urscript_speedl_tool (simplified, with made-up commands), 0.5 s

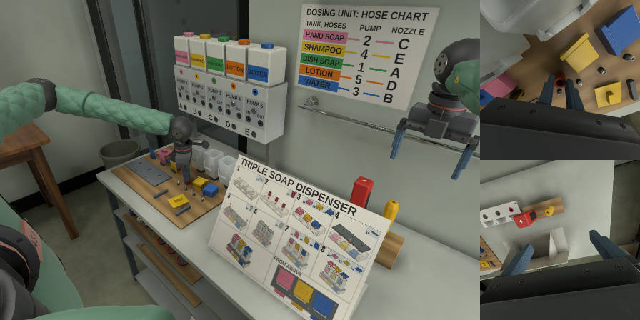R 405 318 512, 0 100 0, 73 0 -68, 110. L -214 625 903, 0 100 0, 3 0 -100, 22. Base. Camera 669, 0 52 85, 100 0 0

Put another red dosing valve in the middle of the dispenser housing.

right: speedl(in_tool([0.000, -0.002, -0.001, 0.00, 0.00, 0.00]), a=5)
right: rq_move(0)
left: speedl(in_tool([0.047, 0.035, -0.096, 0.00, 0.00, -0.03]), a=5)
left: rq_move(255)
set_base([0.000, 0.000, 0.000])
